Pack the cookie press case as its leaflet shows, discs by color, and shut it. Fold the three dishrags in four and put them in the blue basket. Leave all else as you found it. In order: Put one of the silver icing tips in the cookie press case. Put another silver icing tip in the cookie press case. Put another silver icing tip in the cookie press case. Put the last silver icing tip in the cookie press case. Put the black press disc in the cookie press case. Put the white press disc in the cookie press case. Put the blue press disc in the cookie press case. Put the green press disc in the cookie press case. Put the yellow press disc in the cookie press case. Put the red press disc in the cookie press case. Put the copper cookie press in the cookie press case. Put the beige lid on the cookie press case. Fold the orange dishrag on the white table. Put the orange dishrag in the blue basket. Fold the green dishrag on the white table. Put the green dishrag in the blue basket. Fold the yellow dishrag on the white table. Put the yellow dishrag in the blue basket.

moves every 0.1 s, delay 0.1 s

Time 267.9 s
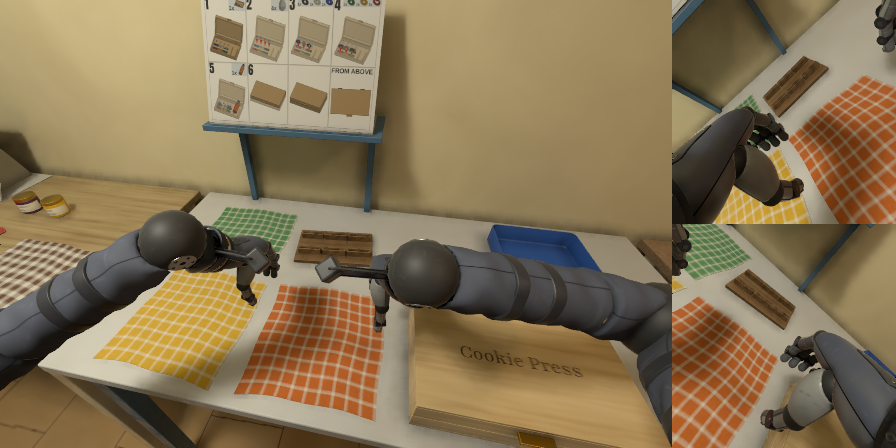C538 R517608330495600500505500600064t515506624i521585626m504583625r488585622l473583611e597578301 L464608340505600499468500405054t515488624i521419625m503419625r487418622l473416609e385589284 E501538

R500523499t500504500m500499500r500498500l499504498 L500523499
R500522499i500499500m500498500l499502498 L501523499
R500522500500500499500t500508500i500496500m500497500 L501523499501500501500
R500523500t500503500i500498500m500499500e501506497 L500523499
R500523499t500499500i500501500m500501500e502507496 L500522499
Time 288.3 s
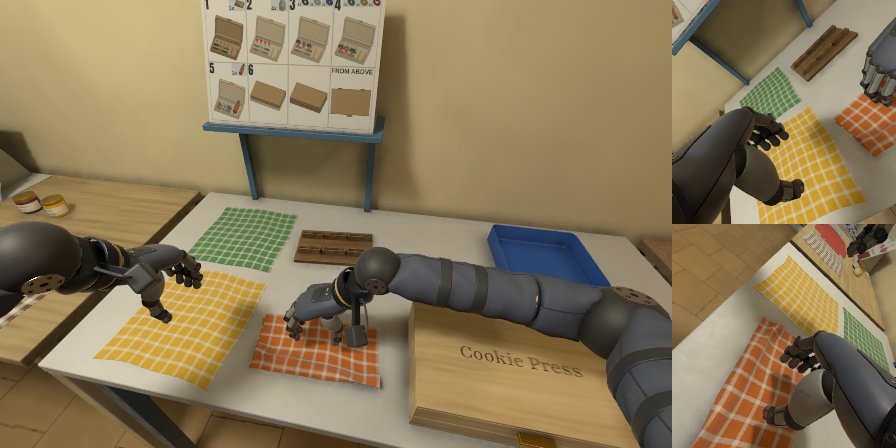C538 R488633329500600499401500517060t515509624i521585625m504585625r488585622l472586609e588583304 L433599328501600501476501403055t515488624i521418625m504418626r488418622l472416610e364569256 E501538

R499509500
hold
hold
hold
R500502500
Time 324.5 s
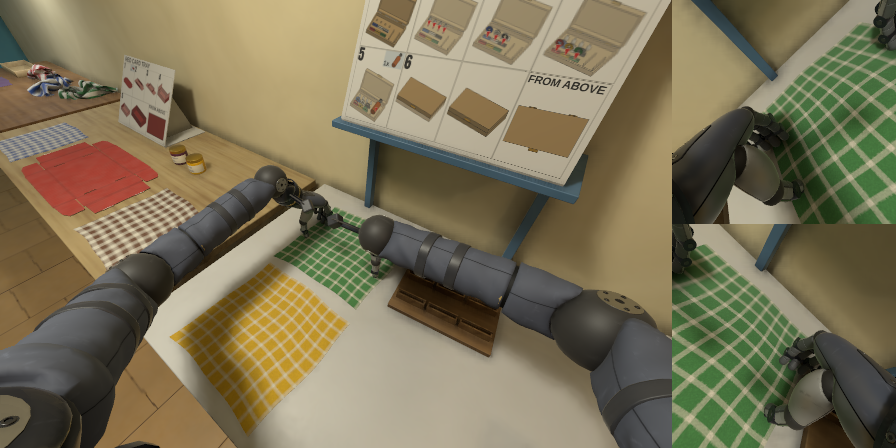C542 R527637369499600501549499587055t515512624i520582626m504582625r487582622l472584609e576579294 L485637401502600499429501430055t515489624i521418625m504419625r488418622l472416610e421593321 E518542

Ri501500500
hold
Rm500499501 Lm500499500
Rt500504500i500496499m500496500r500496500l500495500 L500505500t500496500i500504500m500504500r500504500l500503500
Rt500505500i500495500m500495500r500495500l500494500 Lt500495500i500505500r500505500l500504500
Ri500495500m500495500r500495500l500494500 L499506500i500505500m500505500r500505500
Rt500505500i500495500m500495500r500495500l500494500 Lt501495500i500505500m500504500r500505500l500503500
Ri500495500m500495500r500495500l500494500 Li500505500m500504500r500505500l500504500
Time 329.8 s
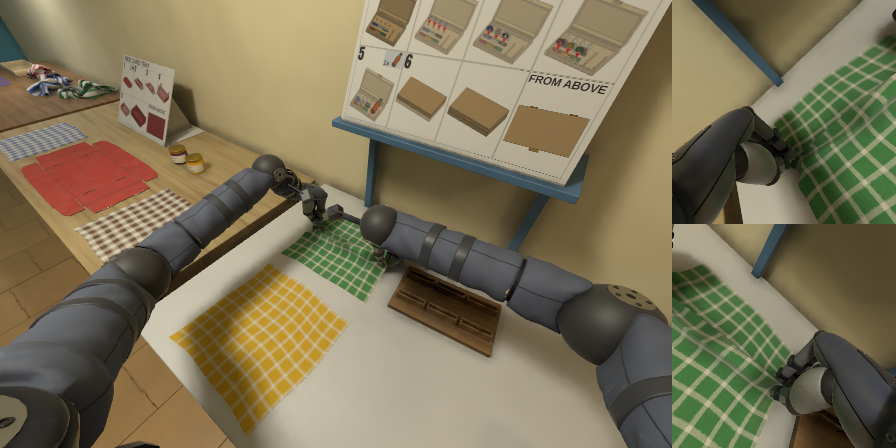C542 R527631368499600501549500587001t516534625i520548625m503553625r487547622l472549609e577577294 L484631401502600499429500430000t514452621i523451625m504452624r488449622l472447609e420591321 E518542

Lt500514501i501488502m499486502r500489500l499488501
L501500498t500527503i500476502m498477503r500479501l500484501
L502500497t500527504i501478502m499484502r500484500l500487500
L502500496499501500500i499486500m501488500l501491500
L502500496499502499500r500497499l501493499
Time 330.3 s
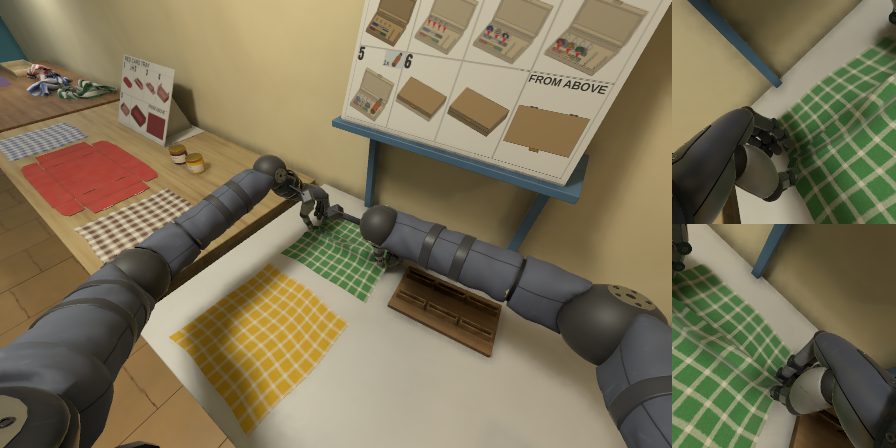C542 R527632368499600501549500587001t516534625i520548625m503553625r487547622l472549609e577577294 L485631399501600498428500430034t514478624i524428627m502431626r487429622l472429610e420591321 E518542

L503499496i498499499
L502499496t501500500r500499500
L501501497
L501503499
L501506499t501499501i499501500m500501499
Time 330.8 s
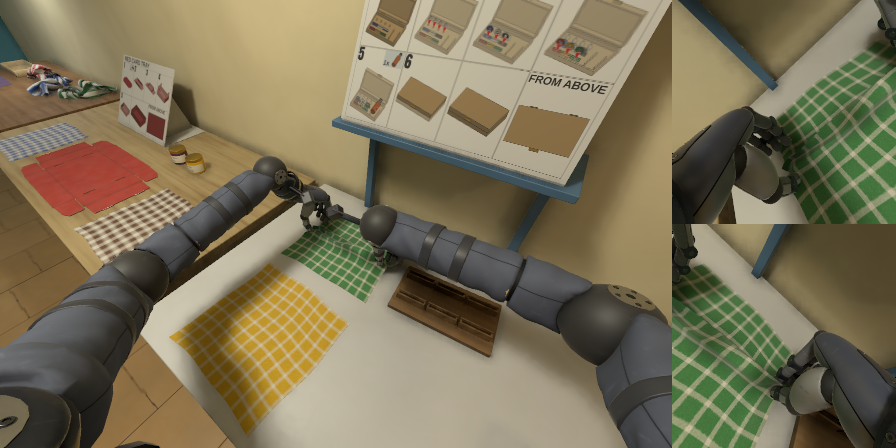C542 R527631368499600501549500587001t516534625i520548625m503553625r487547622l472549609e577577294 L486631398502600498428500431038t514480624i522427626m504427626r487427622l473425609e420592320 E518542

L501508499
L500509500
L500507500
L500504500
L500502500
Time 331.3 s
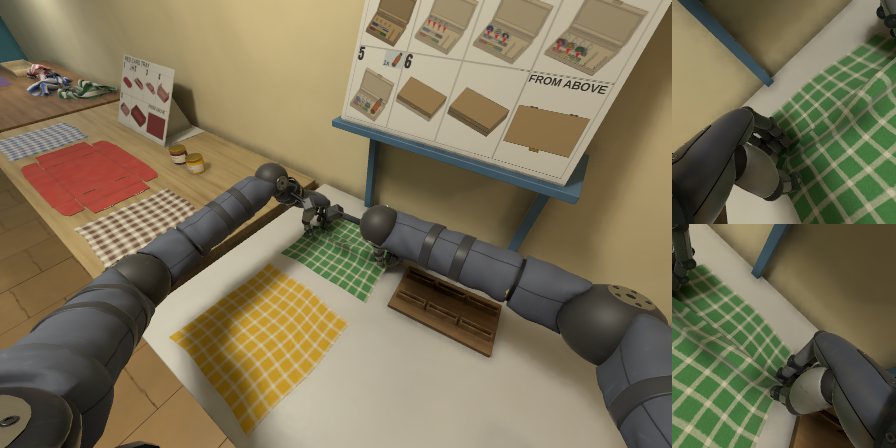C542 R527632368499600501549500587001t516534625i520548625m503553625r487547622l472549609e577577294 L486635398502600498428500431036t515479625i521428626m504428625r487427622l473425609e420593320 E518542

hold
hold
hold
L500502500
L500505500
L501506499
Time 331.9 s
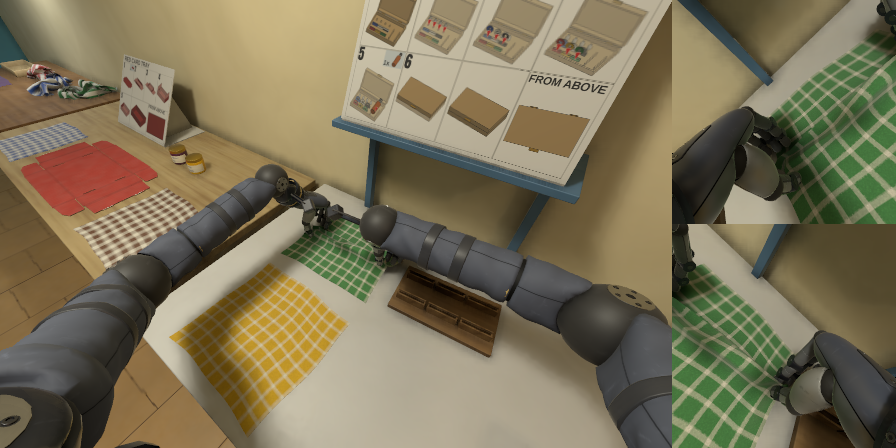C542 R527632368499600501549500587001t516534625i520548625m503553625r487547622l472549609e577577294 L486636398502600498428500431036t515479625i521428626m504428625r487427622l473425609e420594320 E518542

L501504499
L500502500
hold
L500502500
L500503500m501499501
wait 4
Lt500508499i500492499m500490500r500492500l500494500
Lt500516500i500485500m500481500r500486500l500486500
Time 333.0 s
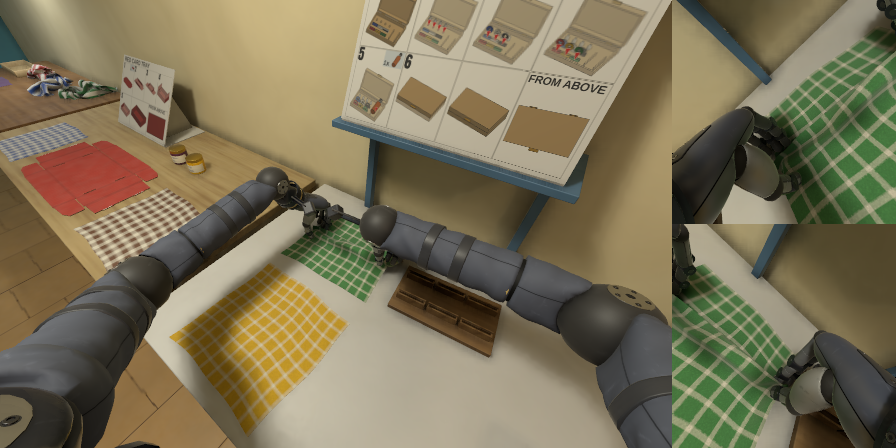C542 R527631368499600501549500587001t516534625i520548625m503553625r487547622l472549609e577577294 L486637398503600498428501431038t515480624i521427626m504427625r487426622l473423609e420594320 E518542

Lt500518499m500480500
Lt500514499m500484500
Lt500509499m499491500l500499500
L500503500t500499500m499496500r500502500l500503500
Lt501482501i500506500m500506501r500503500l500504500
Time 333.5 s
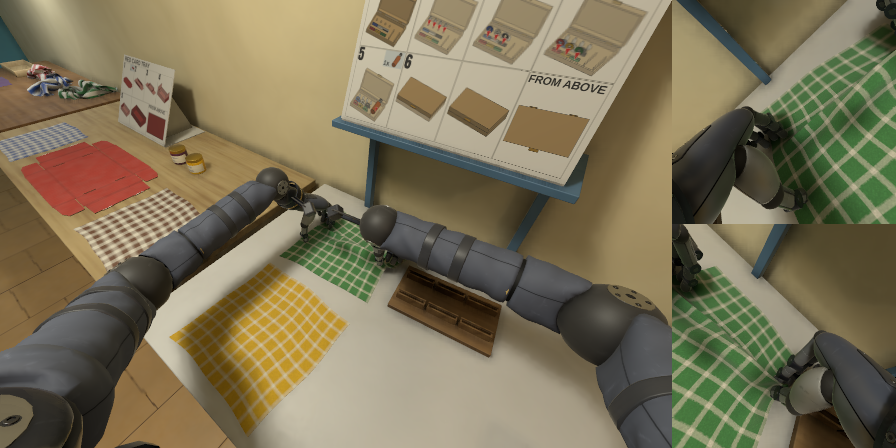C542 R527631368499600501549500587001t516534625i520548625m503553625r487547622l472549609e578577294 L486637398503600498428501431074t515499624i521413626m504407624r487414622l473412609e420594319 E518542

Lt501470498i500512499m500510500
Lt502469497i500514499m500511500
Lt501478496i500512498m500512499r500506500l500506500
L499504500t500492499i500508499m500511500r500511500l500511500
Lt499502501m500509501r500512500l500512500
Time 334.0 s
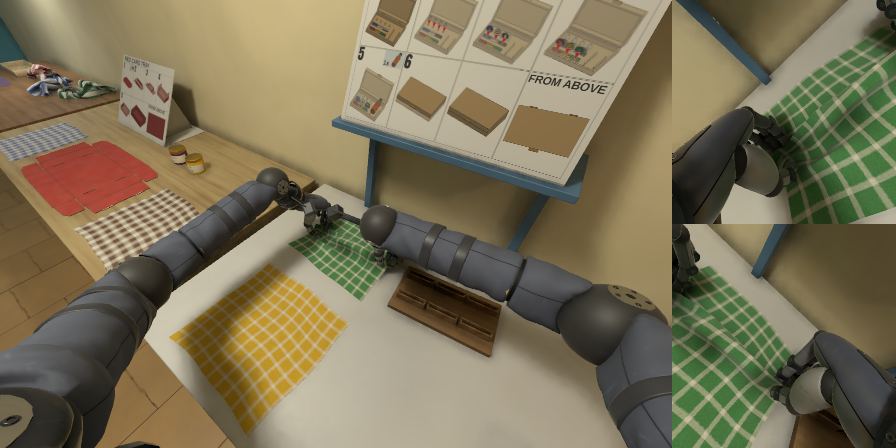C542 R527632368499600501549500587001t516534625i520548625m503553625r487547622l472549609e577577294 L487637398503600498428501431025t517465621i521429624m504421624r487420622l473418609e420594319 E518542

L499503499t499506502m500506501r500510500l499509500
Lt499506502i500501501r500507500l500506500
L499504499499500501500t500504501m500502501l500504500
Lt500503501r500503500l500503500
Lt500503501m500502501r500503500l500503500
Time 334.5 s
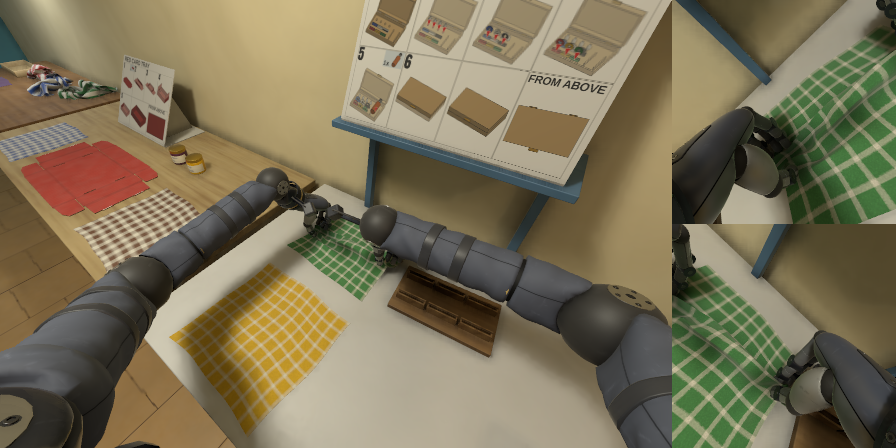C542 R527631368499600501549500587001t516534625i520548625m503553625r487547622l472549609e577577294 L487637398503600498428501431025t516471623i521432625m504429625r487433622l473431609e420594320 E518542

hold
Ll500502500
L500500500500500500500t500503500i500499500r500499500l499500500
L499499500499500500500t500506500i500497500m500497500r500495500l500495500
L499497500t500508500i500494500m500495500r500491500l500490500
L500492499t500508500i500494500m500495500r500490500l500490500
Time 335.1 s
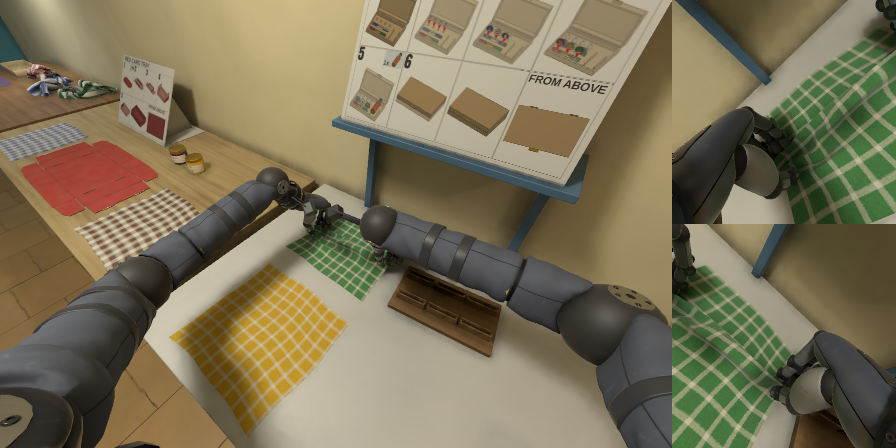C542 R527632368499600501549500587001t516534625i520548625m503553625r487547622l472549609e578577294 L486637398502600498428500431031t515475624i521430625m504429625r487432622l472431609e420594319 E518542

L499488498500500501500
L496487496499500502500
L493489494497500502500
L490493492496500504500
L489496490496500505500
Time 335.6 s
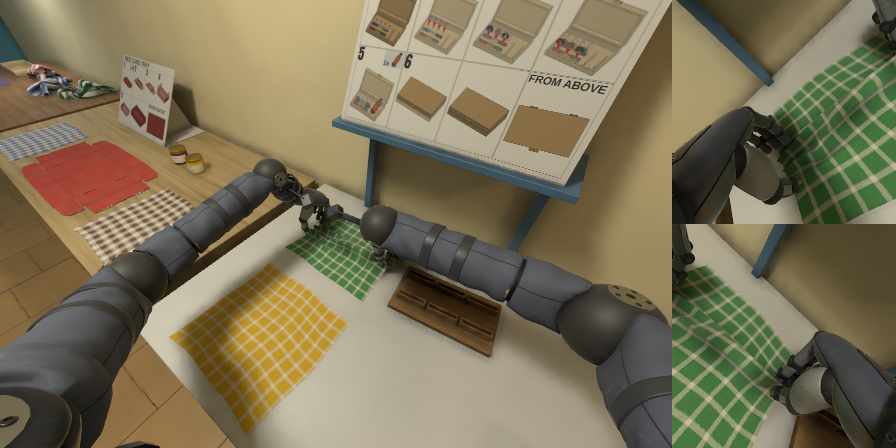C542 R527631368499600501549500587001t516534625i520548625m503553625r487547622l472549609e577577294 L484631396500600495428496431042t515482624i521425625m504425625r487424622l472422609e418591320 E518542

L489498490495500504500
L489498490495500504500
L489498489496501505500
L489498489496501505500
L489497490495500504500
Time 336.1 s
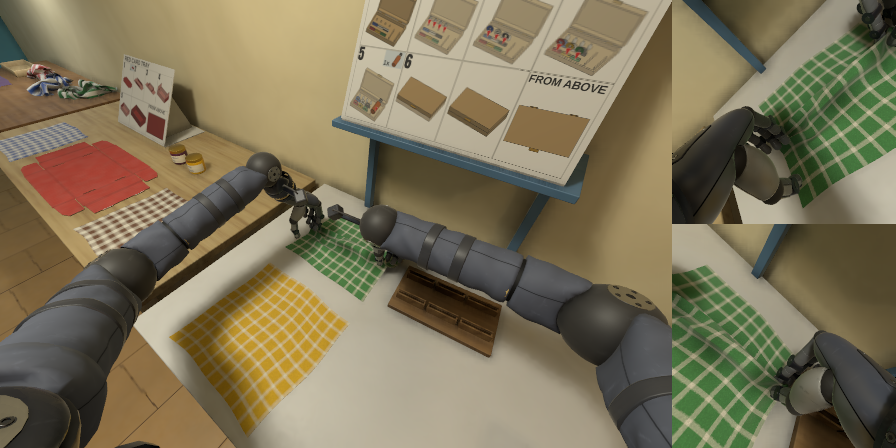C542 R527632368499600501549500587001t516534625i520548625m503553625r487547622l472549609e578577294 L477630390491599487428484432042t515482624i521425625m504425625r487424622l472422609e414589319 E518542

L489499490495500504500
L490503491496500504500
L492507492497500503500
L496510495
L498510498
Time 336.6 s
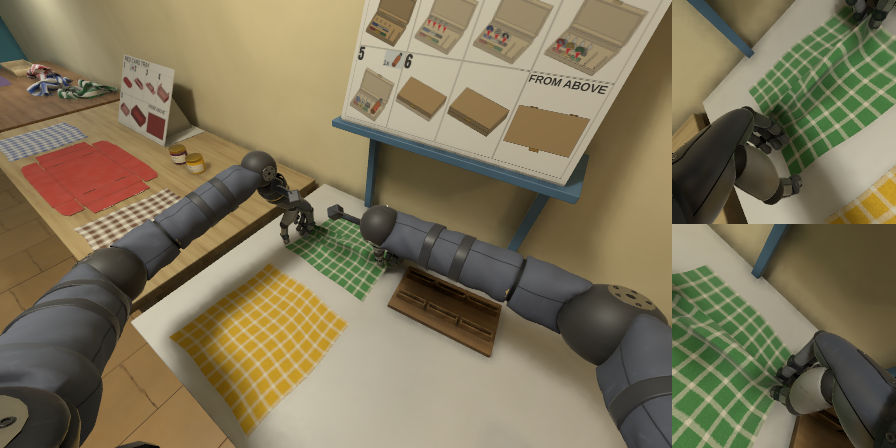C542 R527632368499600501549500587001t516534625i520548625m503553625r487547622l472549609e577577294 L472631385485597480429475434042t515482624i521425625m504425625r487424622l472422609e412588319 E518542

L499508499
L500504499
hold
L500500500
hold
hold
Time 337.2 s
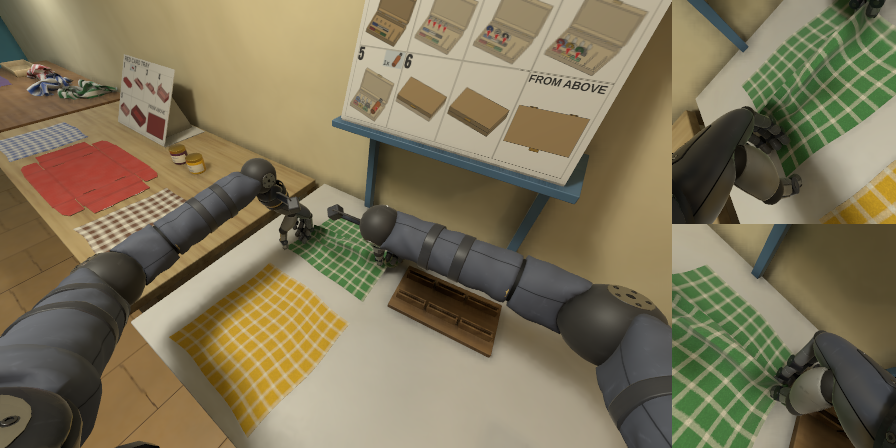C542 R527632368499600501549500587001t516534625i520548625m503553625r487547622l472549609e577577294 L472635384484597480429475434042t515482624i521425625m504425625r487424622l472422609e412590318 E518542

L500501500
L500503500
L501503499
hold
L500501500t500500501
Li501499501
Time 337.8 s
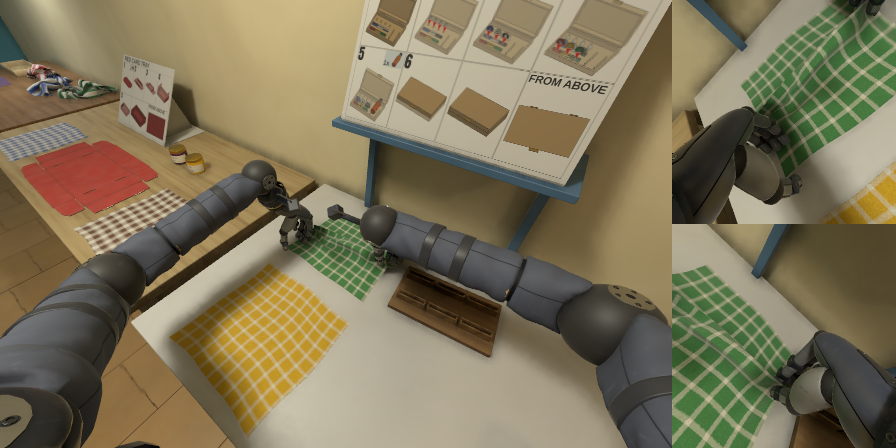C542 R527631368499600501549500587001t516534625i520548625m503553625r487547622l472549609e577577294 L472636384484597480429475434042t515482624i521426625m504425625r487424622l472422609e412590318 E518542

L499502499m500499501
L498502498
L498502495
L497503493i500499500m499499500
L495503492
L494503490
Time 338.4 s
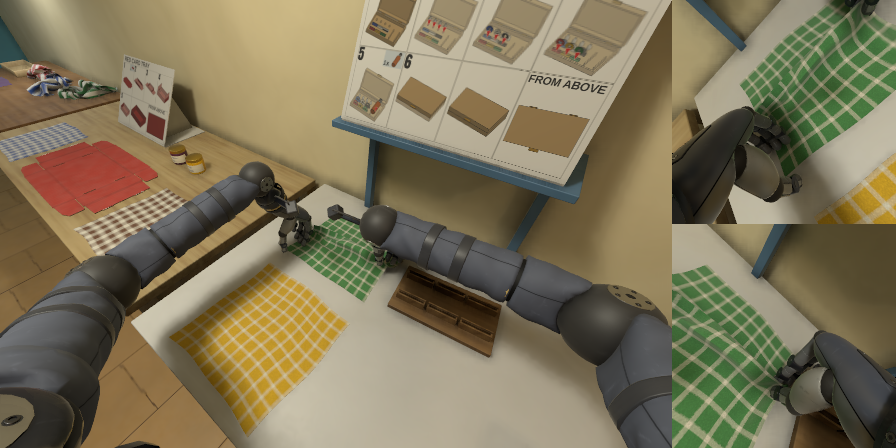C542 R527632368498600501549500587001t516534625i520548625m503553625r487547622l472549609e577577294 L471635382485597481429476434042t515482625i521425626m504425625r487424622l472422609e409590316 E518542

L494502490i500499500
L494503490
L494503489
L494503489
L495502489
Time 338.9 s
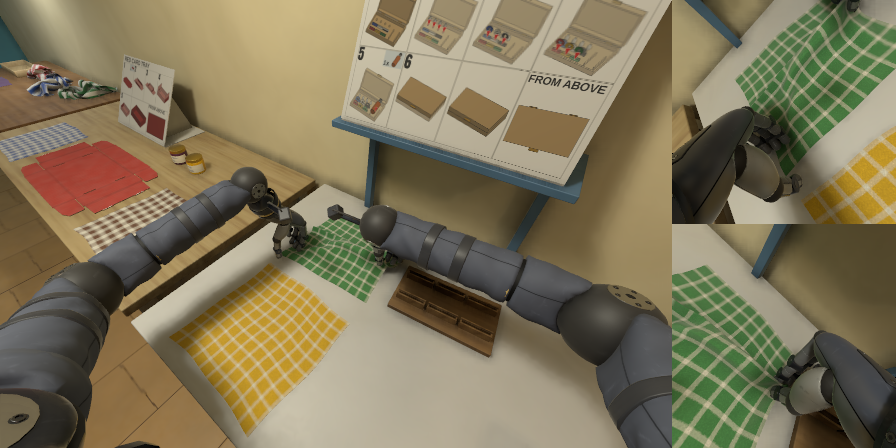C542 R527632368498600501549500587001t516534625i520548625m503553625r487547622l472549609e577577294 L468635377485597481429476434043t515482625i521425625m504425625r487424622l472422609e404590313 E518542

L494502490i501499500
L495503490m500499501
L495503491
L496502492
L496502494
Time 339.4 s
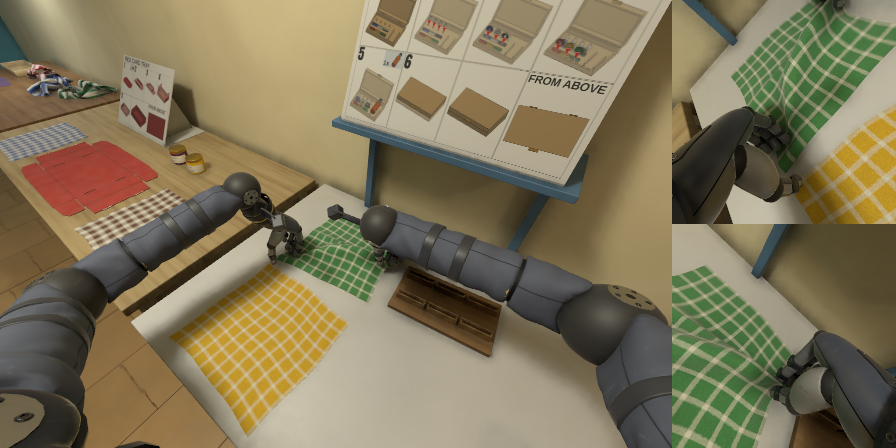C542 R527631368498600501549500587001t516534625i520548625m503553625r487547622l472549609e577577294 L466635372485597481429476434043t515482625i521424625m504425625r487424622l472422609e400590310 E518542

hold
Lm501499500
L499503498i500501500
hold
L499502499
Li499500500
hold
Li499500500m499499501
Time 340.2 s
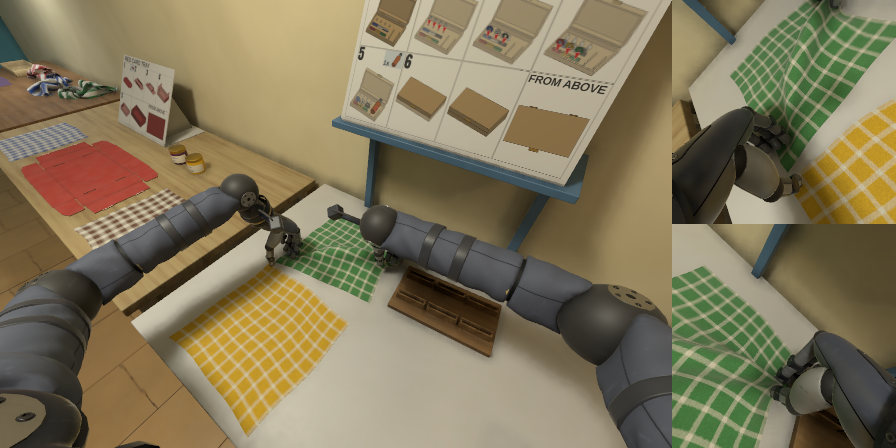C542 R527631368499600501549500587001t516534625i520548625m503553625r487547622l472549609e577577294 L465635371485597480429475434043t515482625i521425625m505425625r487424622l472422609e399590309 E518542

L500499500500500500500
L500497500
L500494501
L502490503m500501499
L506488506
L509491511502499498500i501500500
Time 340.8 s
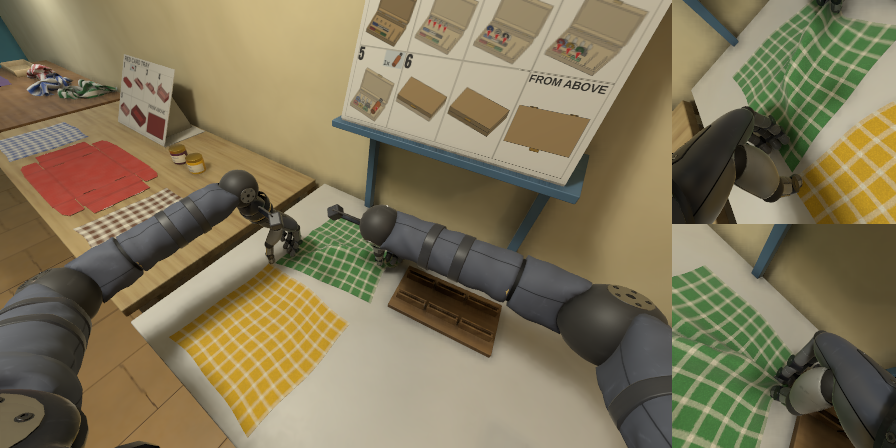C542 R527631368499600501549500587001t516534625i520548625m503553625r487547622l472549609e578577294 L466632372485597480429476434043t515482625i520425625m504424625r487424622l472422609e401589311 E518542

L511495514504499496500
L512497515504499496500
L512498516504499496500
L512499516504499496500
L512499515505500496500
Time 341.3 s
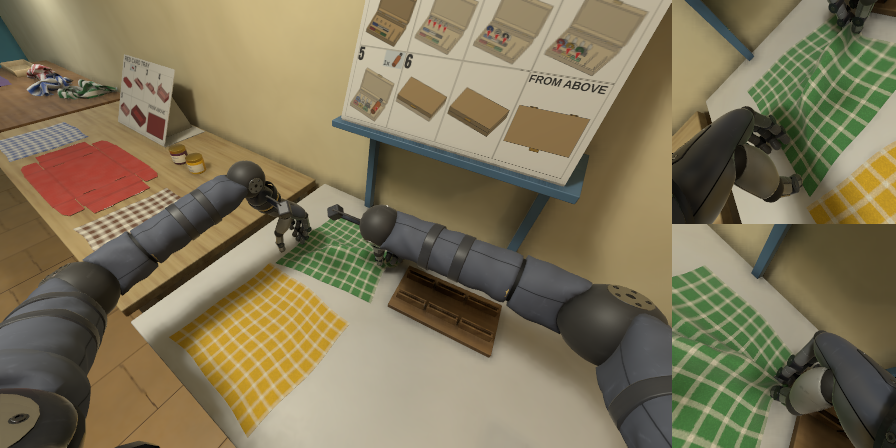C542 R527632368499600501549500587001t516534625i520548625m503553625r487547622l472549609e578577294 L472630381492599486429485431042t515482625i521425625m504425625r487424622l472422609e406590314 E518542

L512499515505500496500
L513500515504499496500
L514501515504499497500
L514503514504499497500
L514504513503498496500
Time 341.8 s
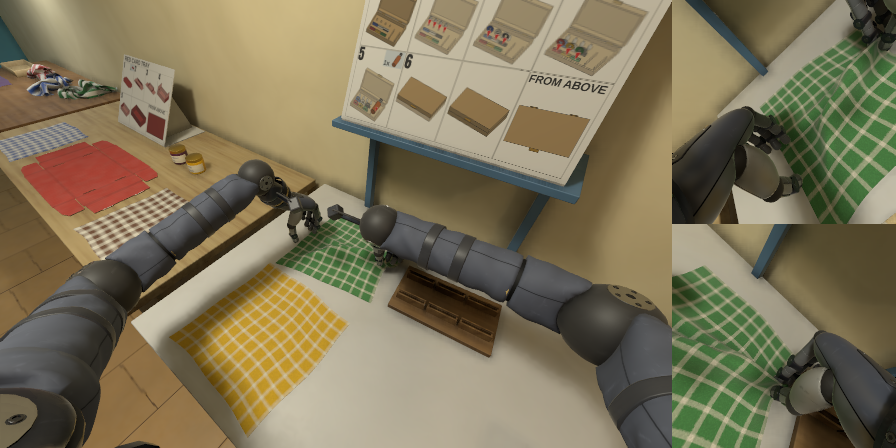C542 R527632368499600501549500587001t516534625i520548625m503553625r487547622l472549609e578577294 L480630389499600494429495430042t515482625i521425625m504425625r487424622l472422609e412593316 E518542

L511507510503498497500
L507510506
L503512503
L502510501
L500506500
